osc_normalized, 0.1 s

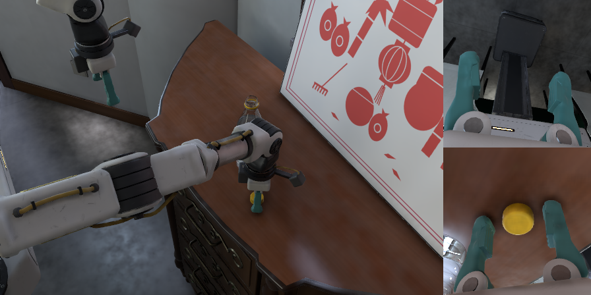R 621 -110 925, 0 0 -100, -56 -83 0, 51. L 387 110 1185, 0 0 -100, 0 -100 0, 72. Camera 254 -620 1780, 32 59 -74, 87 -48 -1

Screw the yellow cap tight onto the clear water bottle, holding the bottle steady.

[0.000, 0.000, 0.000, 0.000, 0.000, 0.000, 0.69, 0.000, 0.000, 0.000, 0.000, 0.000, 0.000, -1.00]
